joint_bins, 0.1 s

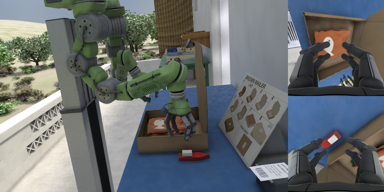R joints 16 -32 62 79 126 140 -29, 397 -285 117, 0 0 -100, -75 66 0, 60, tips 19 -42 147, 18 34 146, -18 34 146, -18 -34 146. L joints -67 -40 27 136 27 -140 -71, 262 48 186, 47 0 -88, 88 0 47, 30, tips 18 23 147, 18 -23 146, -18 -23 146, -18 23 146. Torso joints 784. Base. Camera 397 -1215 544, -14 95 -26, 99 11 -12

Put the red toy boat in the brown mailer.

128 128 129 126 130 125 115 118 128 129 128 128 132 128 128 132 128 128 124 128 128 128 128 128 128 128 128 61 128 128 128 128 128 128 128 128 128 128 128 128 128 128 128 128
